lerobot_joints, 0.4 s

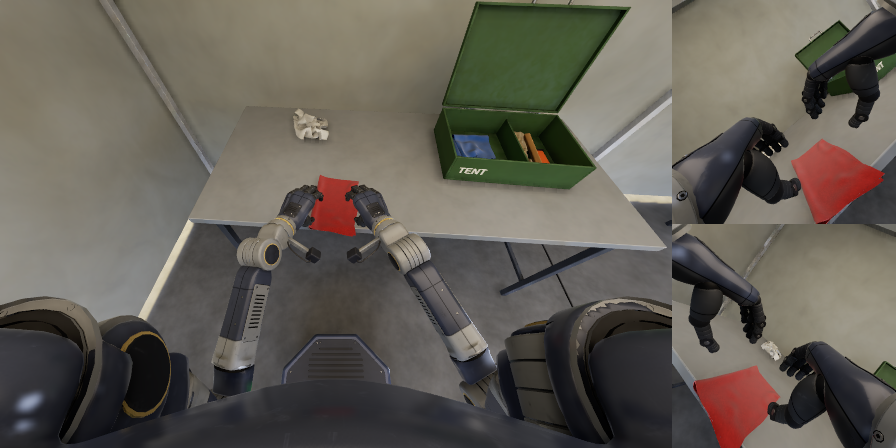R joints 97 14 -122 112 1 -32 12, 492 -49 166, 54 23 -81, 74 32 59, 50, tips 15 14 124, 21 79 125, 4 79 125, -13 80 121, -28 82 109. L joints 21 -8 -31 113 20 -35 -24, 493 63 165, 54 -23 -81, -75 31 -59, 50, tips 15 -14 124, 21 -79 126, 4 -79 125, -13 -80 122, -28 -82 110. Torso joints 621. Base. Head 0 57. Camera 101 3 689, 54 0 -84, 0 -100 0
{"right_j1.pos": 96.7, "right_j2.pos": 14.3, "right_j3.pos": -122.0, "right_j4.pos": 112.3, "right_j5.pos": 1.1, "right_j6.pos": -31.7, "right_j7.pos": 11.6, "right_grip.pos": 52, "right_thumb_x.pos": 14.8, "right_thumb_y.pos": 14.4, "right_thumb_z.pos": 124.0, "right_index_x.pos": 21.2, "right_index_y.pos": 79.1, "right_index_z.pos": 125.4, "right_middle_x.pos": 3.9, "right_middle_y.pos": 78.9, "right_middle_z.pos": 125.4, "right_ring_x.pos": -12.9, "right_ring_y.pos": 79.7, "right_ring_z.pos": 121.2, "right_little_x.pos": -27.9, "right_little_y.pos": 81.7, "right_little_z.pos": 109.2, "left_j1.pos": 21.1, "left_j2.pos": -8.3, "left_j3.pos": -31.0, "left_j4.pos": 112.7, "left_j5.pos": 19.8, "left_j6.pos": -35.4, "left_j7.pos": -24.5, "left_grip.pos": 52, "left_thumb_x.pos": 15.3, "left_thumb_y.pos": -14.4, "left_thumb_z.pos": 124.3, "left_index_x.pos": 21.1, "left_index_y.pos": -79.1, "left_index_z.pos": 125.5, "left_middle_x.pos": 4.1, "left_middle_y.pos": -79.3, "left_middle_z.pos": 125.5, "left_ring_x.pos": -12.7, "left_ring_y.pos": -79.8, "left_ring_z.pos": 121.9, "left_little_x.pos": -27.6, "left_little_y.pos": -81.8, "left_little_z.pos": 109.5, "t1.pos": 621.0, "forward.pos": 0.0, "left.pos": 0.0, "turn_left.pos": 0.0, "pan.pos": 0.0, "tilt.pos": 57.1}

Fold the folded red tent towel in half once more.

{"right_j1.pos": 96.8, "right_j2.pos": 14.4, "right_j3.pos": -122.0, "right_j4.pos": 112.3, "right_j5.pos": 1.1, "right_j6.pos": -31.6, "right_j7.pos": 11.7, "right_grip.pos": 52, "right_thumb_x.pos": 14.9, "right_thumb_y.pos": 14.2, "right_thumb_z.pos": 124.0, "right_index_x.pos": 21.1, "right_index_y.pos": 79.3, "right_index_z.pos": 125.4, "right_middle_x.pos": 4.0, "right_middle_y.pos": 79.0, "right_middle_z.pos": 125.4, "right_ring_x.pos": -12.9, "right_ring_y.pos": 79.9, "right_ring_z.pos": 121.3, "right_little_x.pos": -27.8, "right_little_y.pos": 81.3, "right_little_z.pos": 109.2, "left_j1.pos": 21.1, "left_j2.pos": -8.3, "left_j3.pos": -31.1, "left_j4.pos": 112.7, "left_j5.pos": 19.6, "left_j6.pos": -35.3, "left_j7.pos": -24.4, "left_grip.pos": 52, "left_thumb_x.pos": 15.5, "left_thumb_y.pos": -14.2, "left_thumb_z.pos": 124.3, "left_index_x.pos": 21.1, "left_index_y.pos": -79.3, "left_index_z.pos": 125.6, "left_middle_x.pos": 4.1, "left_middle_y.pos": -78.8, "left_middle_z.pos": 125.5, "left_ring_x.pos": -12.6, "left_ring_y.pos": -80.0, "left_ring_z.pos": 121.9, "left_little_x.pos": -27.5, "left_little_y.pos": -81.3, "left_little_z.pos": 109.5, "t1.pos": 621.0, "forward.pos": -3.1, "left.pos": 43.1, "turn_left.pos": -3.7, "pan.pos": 0.2, "tilt.pos": 57.0}
